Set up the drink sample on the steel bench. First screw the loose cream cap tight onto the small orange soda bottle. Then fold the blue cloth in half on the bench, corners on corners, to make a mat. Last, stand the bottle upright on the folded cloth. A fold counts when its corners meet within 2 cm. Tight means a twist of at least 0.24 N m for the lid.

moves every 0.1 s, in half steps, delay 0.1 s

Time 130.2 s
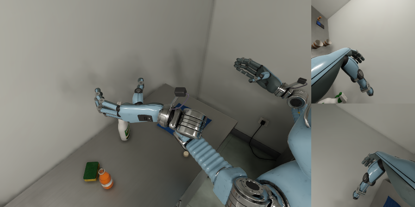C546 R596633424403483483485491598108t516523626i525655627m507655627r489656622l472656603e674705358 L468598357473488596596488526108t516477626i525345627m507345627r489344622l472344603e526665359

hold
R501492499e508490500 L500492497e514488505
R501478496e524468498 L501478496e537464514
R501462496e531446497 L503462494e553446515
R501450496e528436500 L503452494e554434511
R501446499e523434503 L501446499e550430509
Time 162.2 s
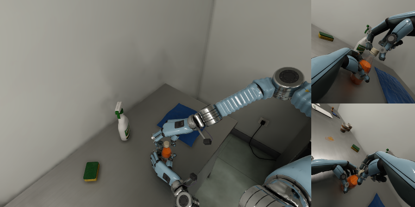C546 R506686362501600500400501500040t516561627i526618627m507618627r490563571l479560562e613614379 L506707362540534585589504456048t517442628i525378627m507378627r489379622l472380606e536688234

R499496504500464503500e506524506
R497496503501460501500
R500500503500456500500
R501500499500456500500
R501500499500454500500t500505499i500495500m500495500
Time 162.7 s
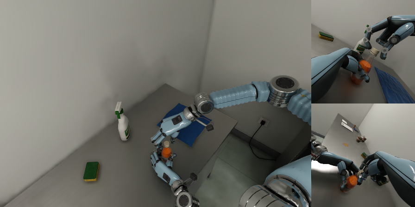C546 R506685363501600500407501462040t516561627i526618627m507618627r490563571l479560562e613629379 L506707363540534585589504456048t517442628i525378627m507378627r489379622l472380606e536688234

R500500500500452500500
R501502501500450500500t500505499i500495500m500495500
R500502500500450500500t500505502i500495500m500495500
R500500497501466501500t500505500i500495500m500495500e440486456
Rt500506499i500495500m500495500
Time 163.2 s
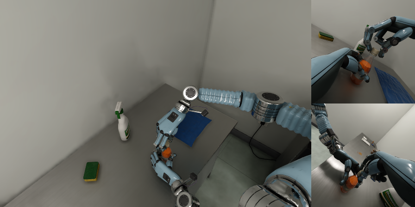C546 R505685363500600499432499427023t516570628i526610627m507610627r490563571l479560562e597635368 L506707362540534585590504456048t517442628i525378627m507378627r489379622l472380606e536688234

R503498503i500495500m500495500
Rt500499501i500495500m500501500
Rt500499500i500500499m500499499e497488503
Rt500504499i499498499m500497498r500500498l501500498
Rt500507498i499498499m500495499r500500496l501500496
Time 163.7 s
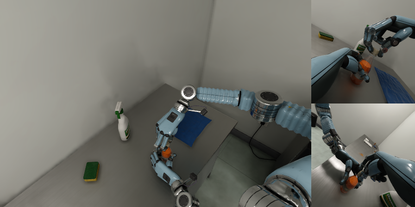C546 R506685363500600500432500427022t516569627i526607627m507609627r490563571l479560562e597633368 L506707363541534585589504456048t517442628i525378627m507378627r489379622l472380606e536688234

R501500501500500500500t500506499m500497500
Rt500506499m500496499r500500496l501500496
Rt500505499i500497500r500500496l501500497
Ri500496500m500495499r500500496l501500497
R500498500t501509498i499494499m500492498r500500496l500500497
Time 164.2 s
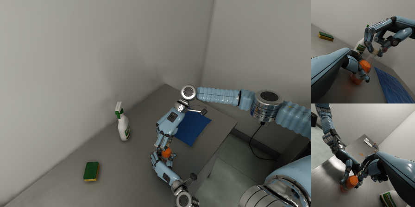C546 R506685363500600500432500427019t516572627i526607627m507609627r491562565l480561556e597633368 L507707363541534585589504455048t517442628i525378627m507378627r489379622l472380606e536688234

Rt501510497i499493498r499500496l500500497e499512499
Rt501511498m500491498r499500496l500500497
Rl500501497e499518496
R500498500500514500500t500510498i499494499r500501498
R500500500500534500500t500511497r500502498l500501498
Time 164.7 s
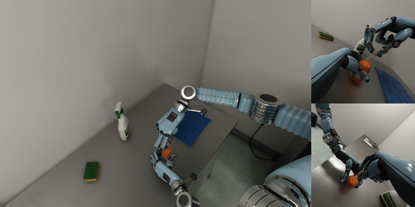C546 R505685363500600500431500428017t517573628i526605627m507608627r490562560l479561552e597636367 L506707362540534585589504456048t517442628i525378627m507378627r489379622l472380606e535688234

R504500501500546500500t500512496i499494499m499492498l500501499
R504500499500550500500t501515495i499493499m499490498e567508540
R503500497500554500500t502517494i499491498m499489497r499502499
R501500499500558500500
R501500499499556501500e523436519
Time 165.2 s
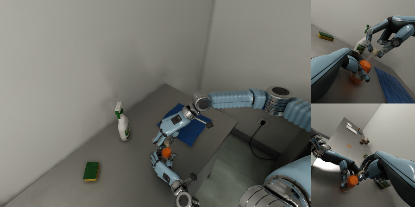C546 R506685363501600501404501472016t516574628i526605627m506608627r490565558l478563551e615634380 L507707363541534585589504455048t517442628i525378627m507378627r489379622l472380606e535688234

R501500496499554501500t502516495 Lt499496500i501505500m499502501r500501500
R501500496499552499500
R500500497499560499500
R500500500500572500500
R499498501501572501500
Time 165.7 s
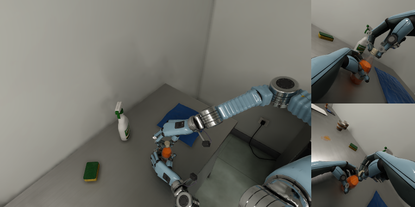C546 R506685362501600500404501529016t514574628i526604627m506608627r490565558l478563551e613629379 L507707362541534585589505455047t516442628i526379628m506378628r489379622l472380606e536688234

R497498500501564501500
R500498500500558500500
R500498500500556500500t506517495i498494499
R500498500500540500500
R501498499501518499500
